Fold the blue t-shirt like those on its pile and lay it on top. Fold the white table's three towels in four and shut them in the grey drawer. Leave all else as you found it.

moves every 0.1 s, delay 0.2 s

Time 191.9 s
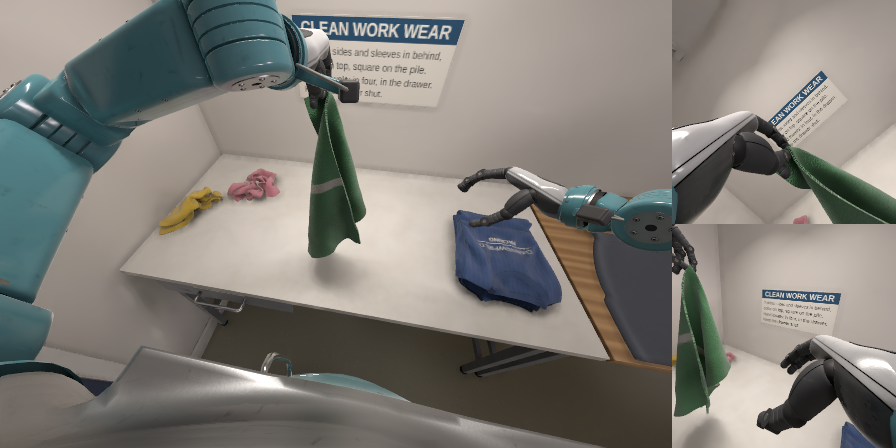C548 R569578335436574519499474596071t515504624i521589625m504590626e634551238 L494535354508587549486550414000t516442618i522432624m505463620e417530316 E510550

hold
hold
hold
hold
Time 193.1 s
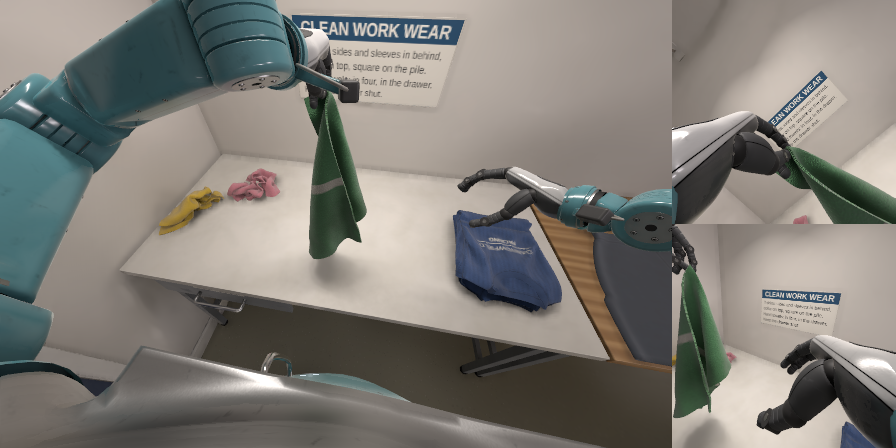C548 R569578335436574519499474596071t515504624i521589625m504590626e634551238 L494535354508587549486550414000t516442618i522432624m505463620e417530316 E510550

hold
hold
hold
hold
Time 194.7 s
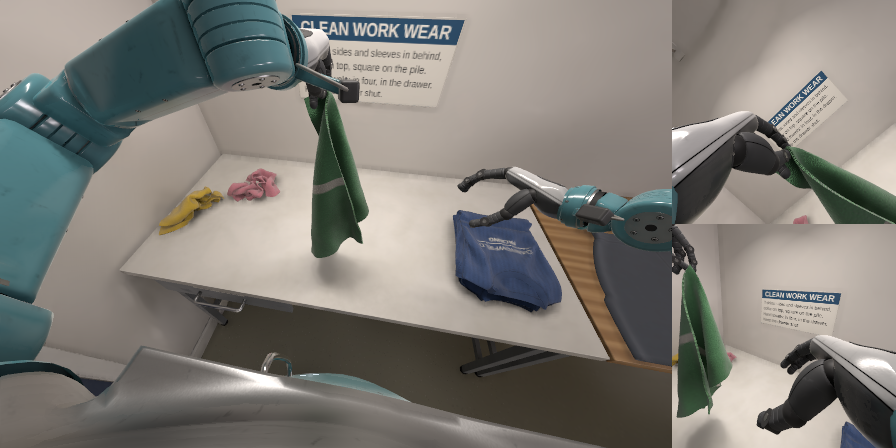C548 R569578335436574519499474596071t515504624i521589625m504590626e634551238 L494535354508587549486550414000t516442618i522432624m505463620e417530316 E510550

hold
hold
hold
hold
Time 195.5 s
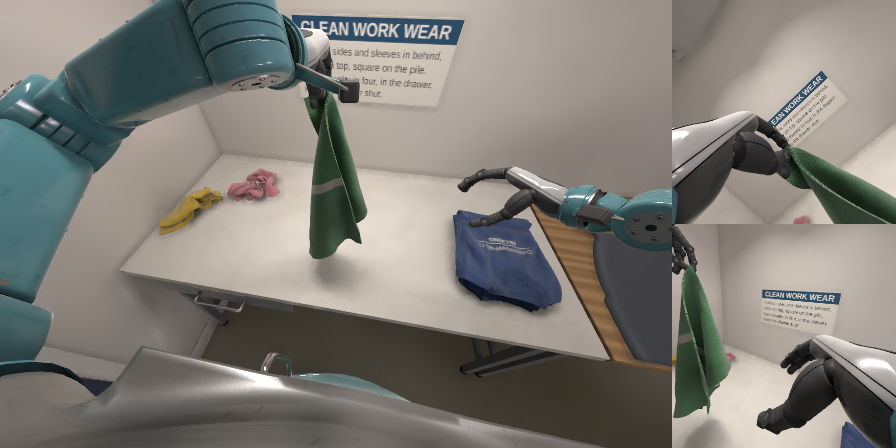C548 R569578335436574519499474596071t515504624i521589625m504590626e634551238 L494535354508587549486550414000t516442618i522432624m505463620e417530316 E510550

hold
hold
hold
hold
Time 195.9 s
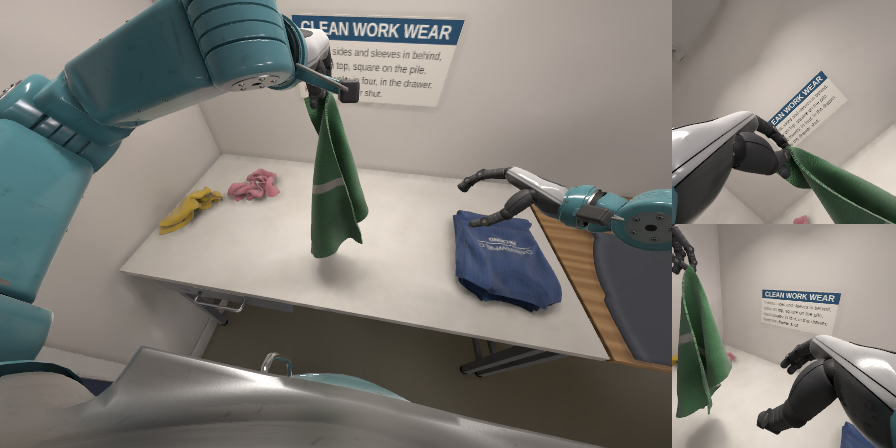C548 R569578335436574519499474596071t515504624i521589625m504590626e634551238 L494535354508587549486550414000t516442618i522432624m505463620e417530316 E510550

R498506500499501503500t500504500i500496500m500497500
R496514499499502506500t500505500i500495500m500495500
R493522499498503510500
R490527499498504512500t500508500i500495500
R487530500497504514500t500501500i500499500
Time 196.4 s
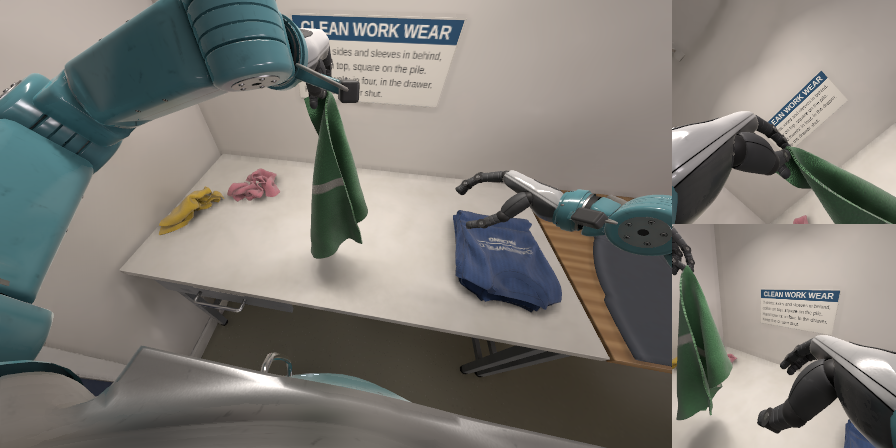C548 R568580334433572519501475597065t515507624i521586625m504587626e634552237 L494535354508587549486550414000t516442618i522432624m505463620e417530316 E510550

R485529500497504514500
R485529500498504514500
R483528500498504514500
R482528501497504514500
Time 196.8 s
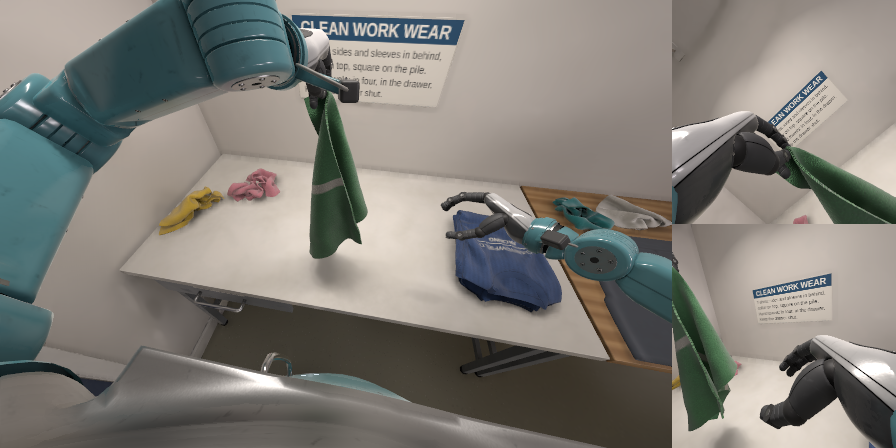C548 R563592334421558521511480597059t515510624i521583625m504585626e632560238 L494535354508587549486550414000t516442618i522432624m505463620e417530316 E510550

R481527501497504514500e482536498
R480526501498505513500e474547491
R479526501499505513500e466552486
R478525501499506513500
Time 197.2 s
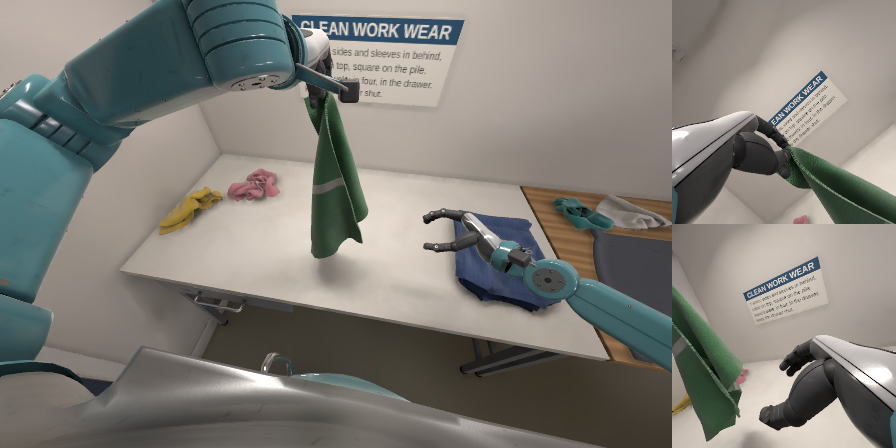C548 R554602335412542524520487597060t515509624i521584625m504585626e626571238 L494535354508587549486550414000t516442618i522432624m505463620e417530316 E510550

R475525502500506514500
R472524503500506514500
R472524502500506513500
R476518502500506510500
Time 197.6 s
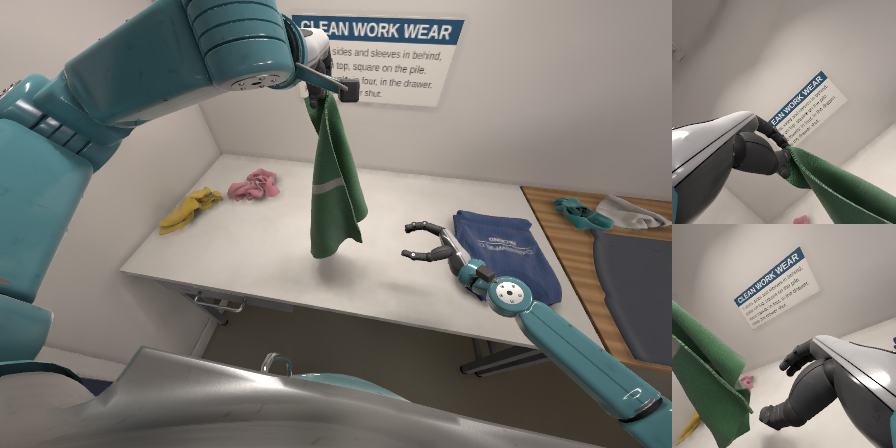C548 R545612336408524530529494595060t515509624i521584625m504585626e609593232 L494535354508587549486550414000t516442618i522432624m505463620e417530316 E510550

R482513501500504507500
R490506501500502504500
hold
hold
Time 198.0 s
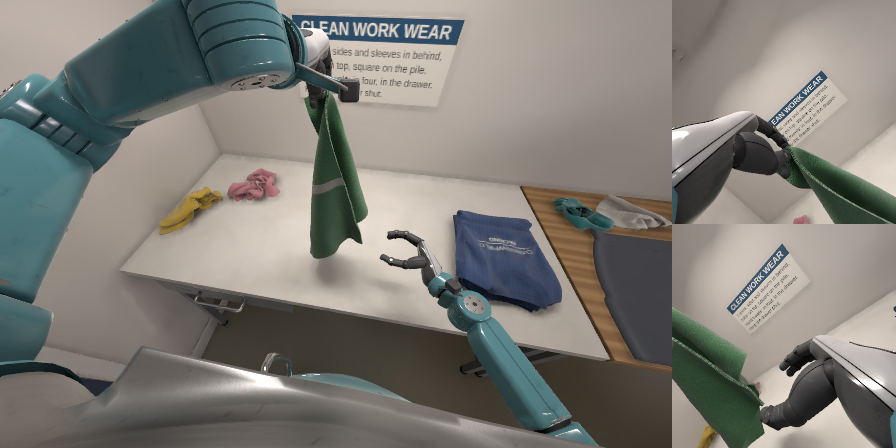C548 R535620336408510537537499593060t515509624i521584625m504585626e587606227 L494535354508587549486550414000t516442618i522432624m505463620e417530316 E510550

hold
hold
R500500500
R498500501
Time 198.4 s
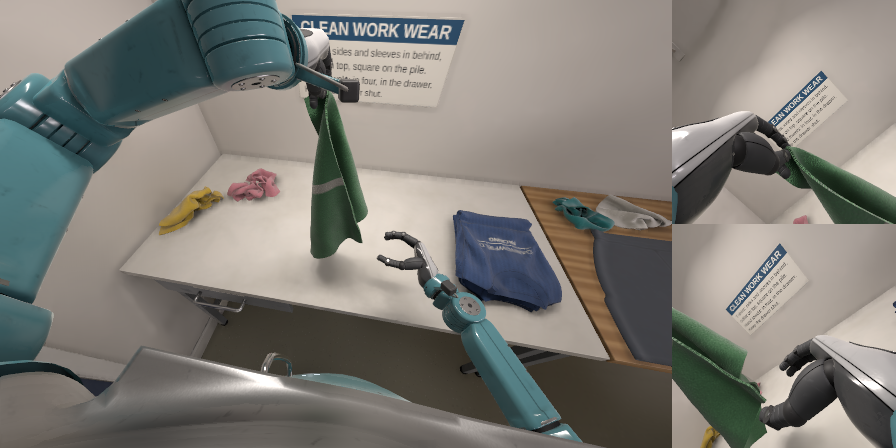C548 R534620337408509538538500593060t515509624i521584625m504585626e585607227 L494535354508587549486550414000t516442618i522432624m505463620e417530316 E510550

R494500503
R488500506
R483501508
R479502509
R479501510
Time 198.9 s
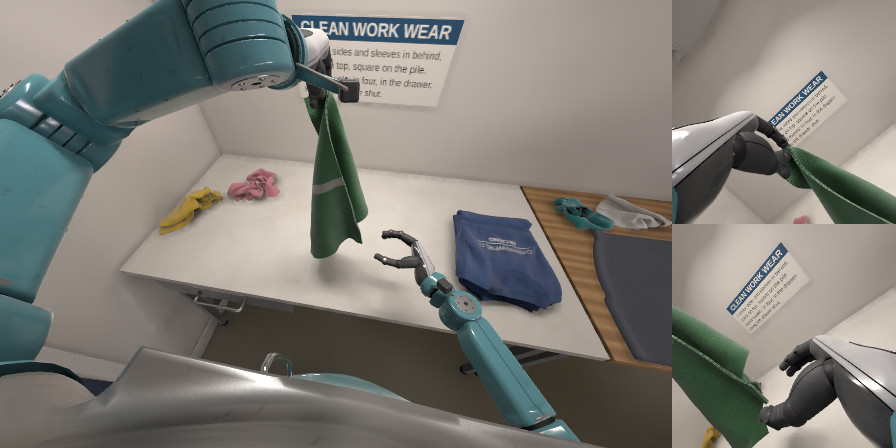C548 R532620337408509538538500593060t515509624i521584625m504585626e583607229 L494535354508587549486550414000t516442618i522432624m505463620e417530316 E510550

R479502510
R479501510
R481501509
R486501507
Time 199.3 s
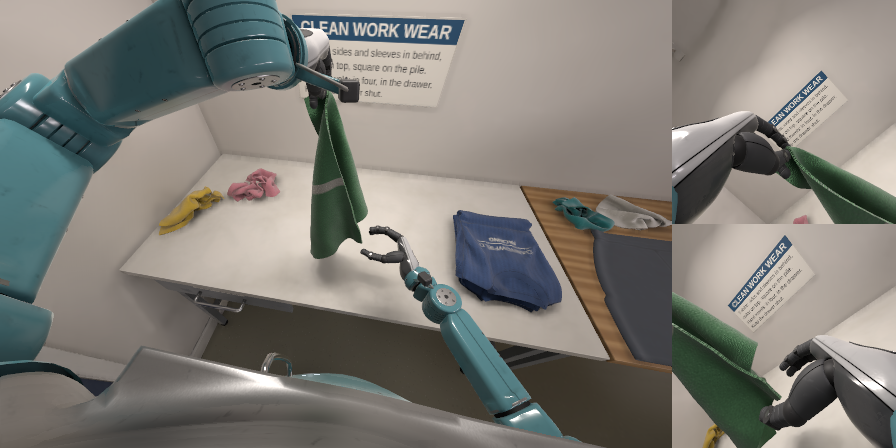C548 R524621341408509538538500593060t515509624i521584625m504585626e578608234 L494535354508587549486550414000t516442618i522432624m505463620e417530316 E510550

R491501504
hold
R499500500
hold
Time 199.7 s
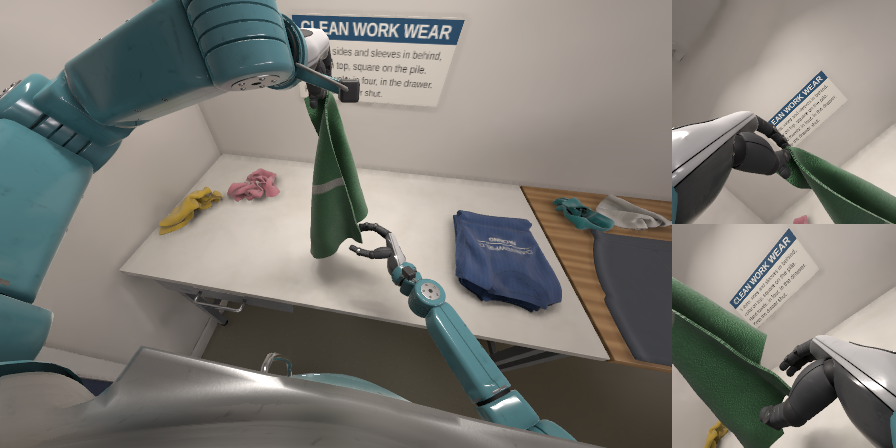C548 R516621345408509537538500593060t515509624i521584625m504585626e574608237 L494535354508587549486550414000t516442618i522432624m505463620e417530316 E510550

hold
hold
hold
R501500500
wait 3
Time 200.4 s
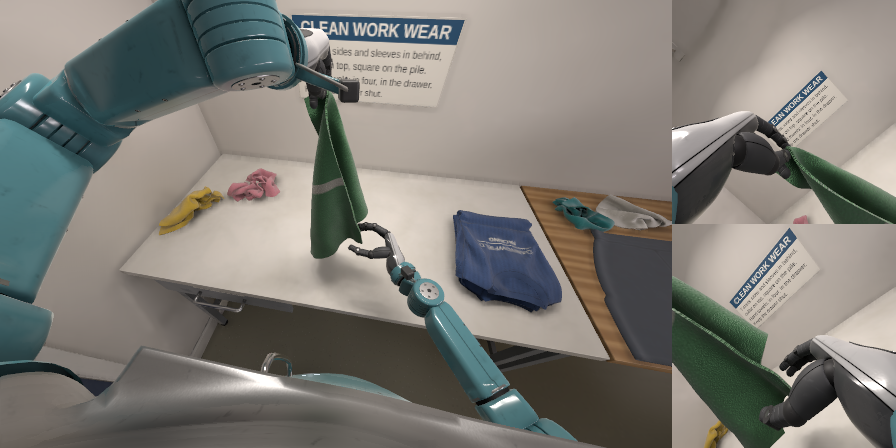C548 R516621345408509537538500593060t515509624i521584625m504585626e574608237 L494535354508587549486550414000t516442618i522432624m505463620e417530316 E510550

Rt500505500i500495500m500495500
hold
Rt500505500i500495500m500495500
Rt500504500i500495500m500495500
Rt500504500i500495500m500494500
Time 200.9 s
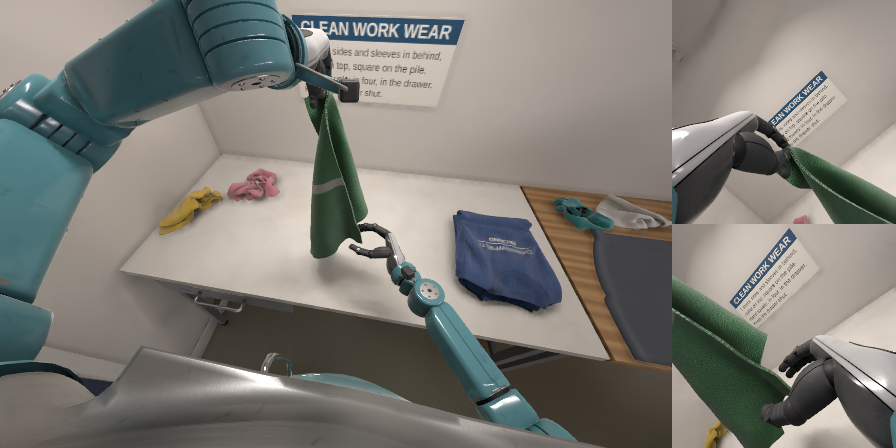C548 R516621345408509538538500593052t515513624i521580625m504581626e574608237 L494535354508587549486550414000t516442618i522432624m505463620e417530316 E510550

Rt500504500i500495500
Rt500504500i500495500m500494500
Rt500504500i500495500m500494500
Rt500504500i500496500m500494500
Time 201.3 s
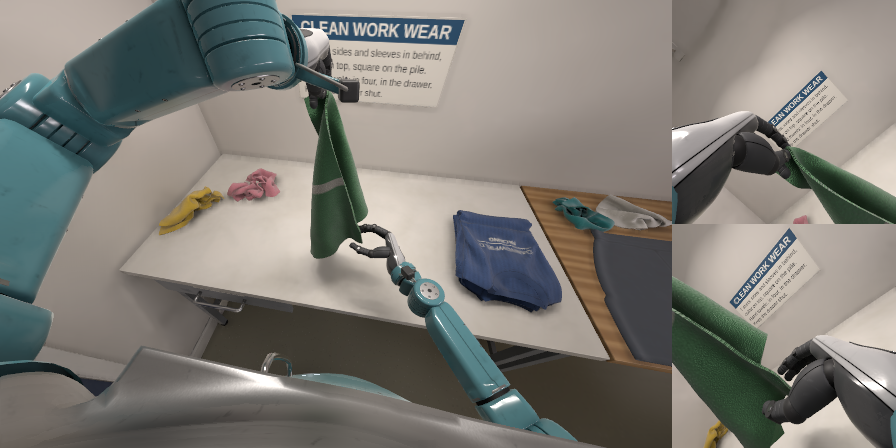C548 R516621345408509537538500593043t515517624i521575625m504575626e574608237 L494535354508587549486550414000t516442618i522432624m505463620e417530316 E510550

Rt500504500i500495500m500494500
Rt500504500i500496500m500494500
Rt500504500i500496500m500494500
Rt500504500i500495500m500494500
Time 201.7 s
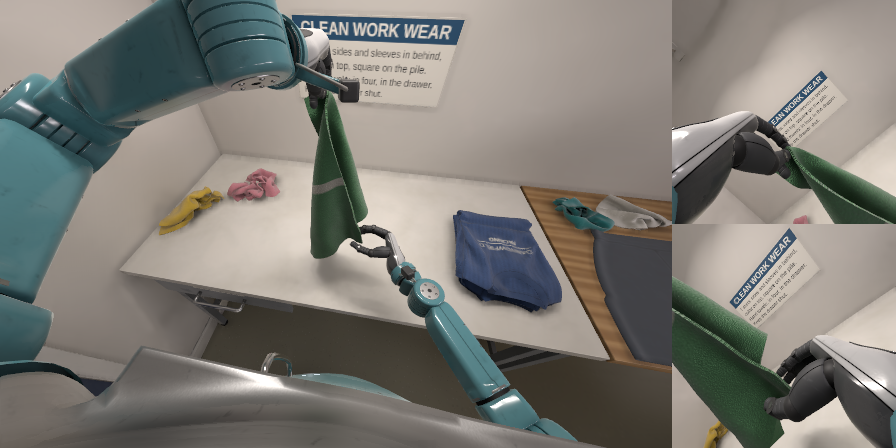C548 R516621345408509537538500593032t516522624i521569625m504568626e574608237 L494535354508587549486550414000t516442618i522432624m505463620e417530316 E510550

Rt499504500m500494500
Rt499505500i500495500m500494500
Rt500505500i500495500m500494499
Rt500505500i500495500m500494499
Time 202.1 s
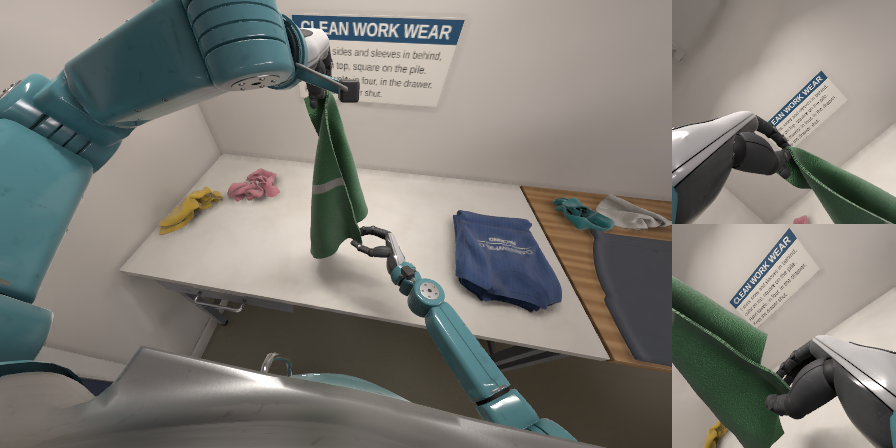C548 R516621345408509538538500593021t515526624i521563625m505560626e574608237 L494535354508587549486550414000t516442618i522432624m505463620e417530316 E510550

Rt500505500i500495500m500494500
Rt500505500i500495500
Rt500505500i500495500m500495500
Rt500505500i500495500m500495500
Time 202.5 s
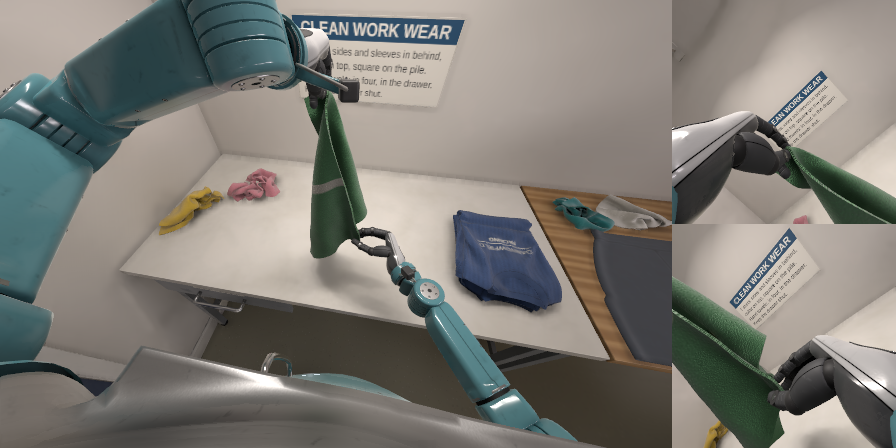C548 R516621345408509537538500593009t515532624i521558625m505553625e574608237 L494535354508587549486550414000t516442618i522432624m505463620e417530316 E510550

Rt500505500i500494500m500495500
Rt500506500i500494500
Rt500508499i500493498
Rt501510497i499493498m500495498
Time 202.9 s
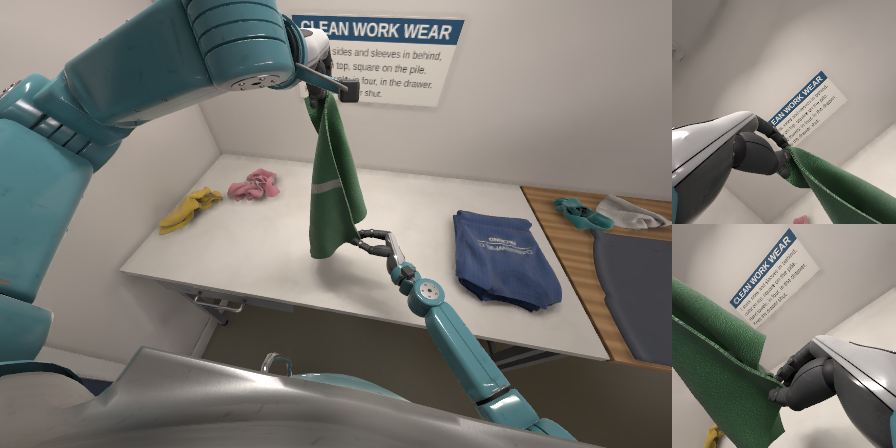C548 R516621345408509537538500593002t515534625i521553626m504550627e574608237 L494535354508587549486550414000t516442618i522432624m505463620e417530316 E510550

Rt502525490i498484493m500490494
Rt504537482i497476488m501485491
Rt505541479i497474486m502485491
hold
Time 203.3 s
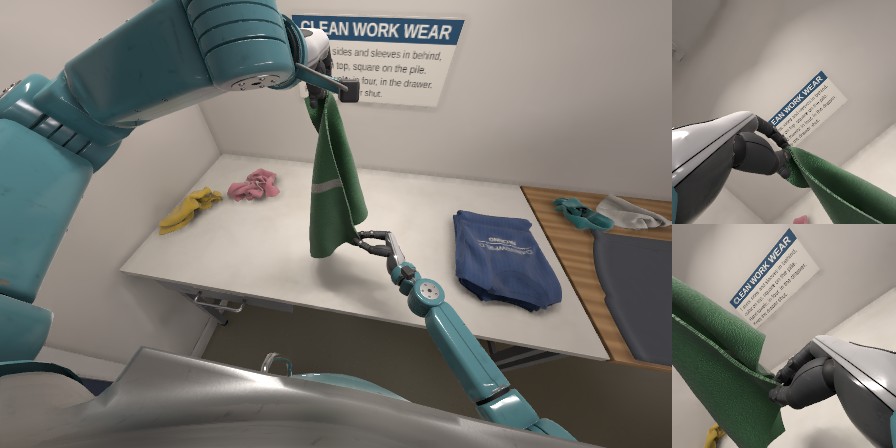C548 R516621345408509538538500593000t515535625i521550626m504549627e574608237 L494535354508587549486550414000t516442618i522432624m505463620e417530316 E510550

hold
hold
hold
hold
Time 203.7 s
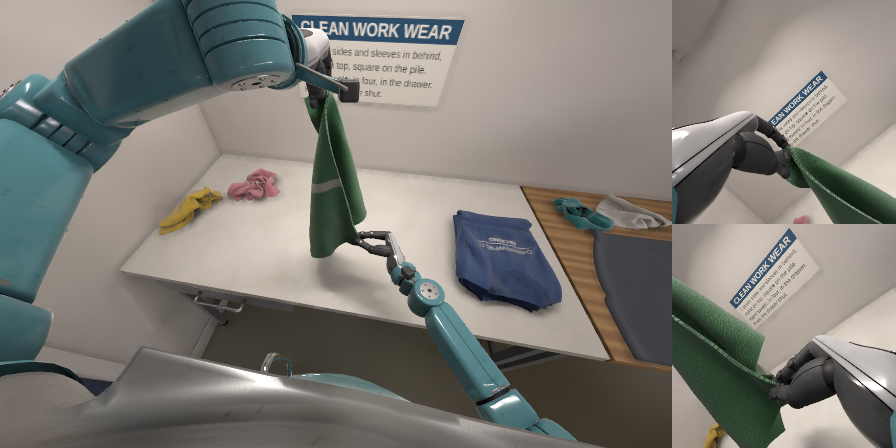C548 R516621345408509537538500593000t515537625i521549625m503548626e574608237 L494535354508587549486550414000t516442618i522432624m505463620e417530316 E510550

hold
hold
hold
hold
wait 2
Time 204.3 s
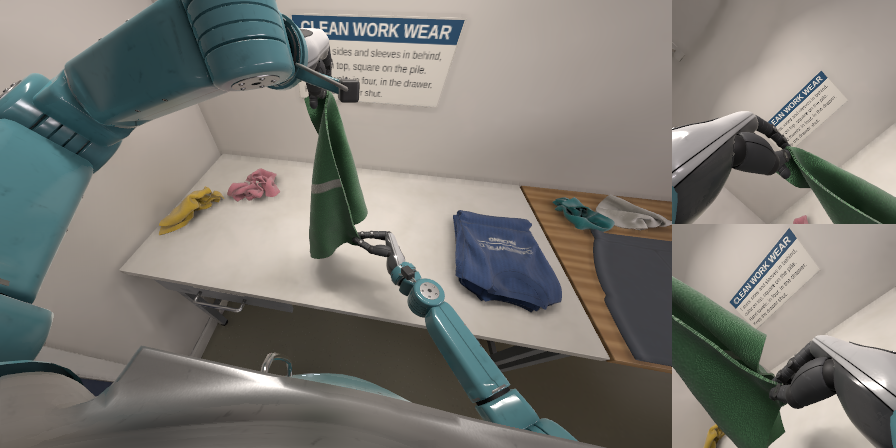C548 R516621345408509537538500593000t515537625i521549625m503548626e574608237 L494535354508587549486550414000t516442618i522432624m505463620e417530316 E510550

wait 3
Re494501498
R502500500500500499500e496501498 L499500500
R507498499499500496500e516496502 L495501501499500499500
R513493499499500494500e530493504 L492503501498501498500
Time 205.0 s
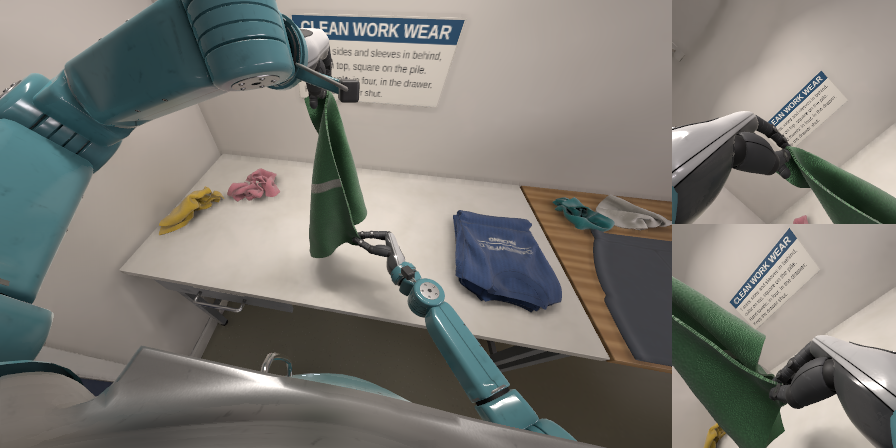C548 R516621345408509537538500593000t515537625i521549625m503548626e574609237 L494535354508587549486550414000t516442618i522432624m505463620e417530316 E510550

R516488498500499492500e517497497 L490505502498502498500
R518488498500499491500e498503489 L487506502497501498500
R520488498499500489500e492504488 L485506502497501497500
R523485498499500487500e497501492 L484507502497502497500
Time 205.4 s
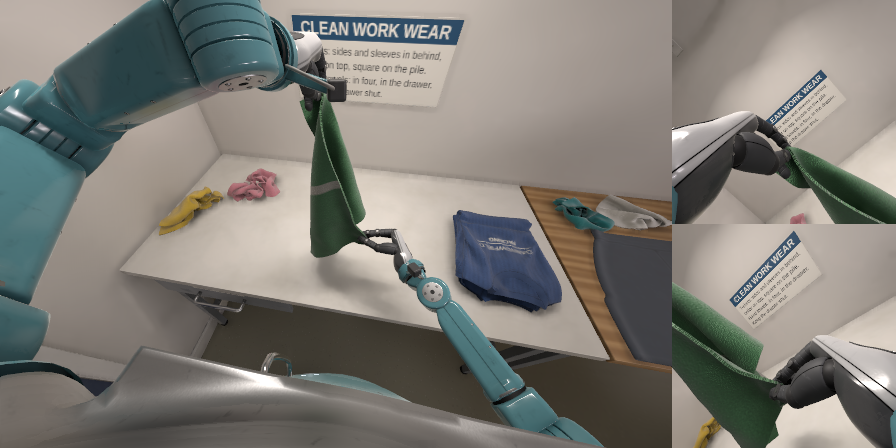C548 R519619345408515537537498593000t515537625i521549625m503548626e580607237 L491536355510587548486549414000t516442618i522432624m505463620e413532314 E510550

R526482499498500486500 L485510503496502497500
R526480499498500485500 L485512503496502496500
R525479499499500484500 L485513503496502496500
R524477499499499484500 L485514502496502496500
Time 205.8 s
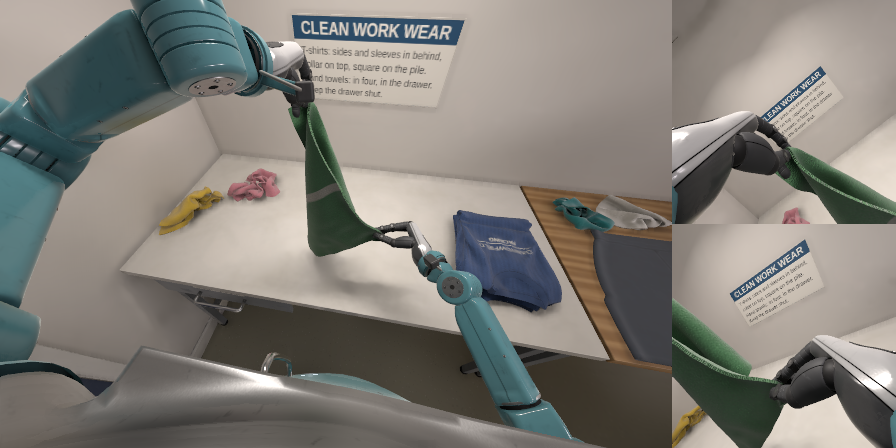C548 R530613344413533536536492593000t515537625i521549625m503548626e579608233 L485540356515589543486545412000t516442618i522432624m505463620e405535310 E510550

R523476499499499485500 L487515502495502497500
R522475499499500485500 L488517502495502497500
R521474499498500485500 L489517502496502496500
R519473500498499484500 L489518501496502496500
